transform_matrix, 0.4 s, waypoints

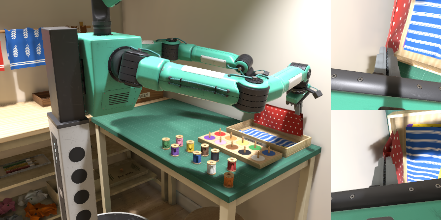R 754 -431 952, 40 19 -90, -90 -11 -42, 2. L 733 -224 952, 43 -11 -89, -90 -10 -42, 2. Base. Camera -410 -1254 1395, 49 81 -31, 85 -52 -2
right matrix: 0.175 -0.900 0.398 0.754 -0.977 -0.107 0.186 -0.431 -0.125 -0.422 -0.898 0.952; gripper: 0.002
left matrix: 0.045 -0.900 0.434 0.733 -0.989 -0.101 -0.107 -0.224 0.140 -0.425 -0.895 0.952; gripper: 0.002
base: 0.000 0.000 0.000

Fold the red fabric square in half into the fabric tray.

right matrix: 0.174 -0.900 0.399 0.756 -0.977 -0.107 0.186 -0.431 -0.125 -0.422 -0.898 0.950; gripper: 0.000
left matrix: 0.045 -0.900 0.434 0.733 -0.989 -0.100 -0.106 -0.224 0.139 -0.425 -0.894 0.950; gripper: 0.001
